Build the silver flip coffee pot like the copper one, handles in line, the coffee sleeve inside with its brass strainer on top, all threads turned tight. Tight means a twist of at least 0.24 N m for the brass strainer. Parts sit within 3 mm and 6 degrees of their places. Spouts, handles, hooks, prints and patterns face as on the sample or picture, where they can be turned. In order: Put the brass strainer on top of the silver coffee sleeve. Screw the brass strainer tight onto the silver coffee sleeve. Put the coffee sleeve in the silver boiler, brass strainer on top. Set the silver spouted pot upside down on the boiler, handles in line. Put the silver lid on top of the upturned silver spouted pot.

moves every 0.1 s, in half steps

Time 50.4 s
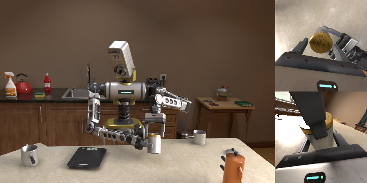C512 R530644549581498441446457428073e429652626 L527633557497586450408517535084e581606631

L500500500504408553500
L500500500504408553500
L500500500504410553500
L500500500502430542500
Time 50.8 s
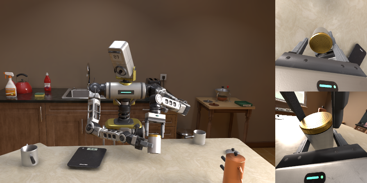C512 R530644549581498441446457428073e429652626 L527633557497586450407479469084e579612630

L500500500502464521500
hold
hold
hold
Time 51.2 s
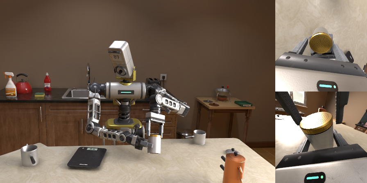C512 R530644549581498441446457428073e429652626 L527633557497587450421467448084e578613630

L500500500499500498460
L500500500499500498460
L498500501500500500460
L498500501500500500490
L500500500500500500490
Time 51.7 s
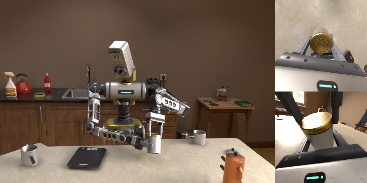C512 R530644549581498441446457428073e429652626 L528634557498587450421468448072e578613630

L500500500500502500490
hold
hold
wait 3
L498500501498538479500
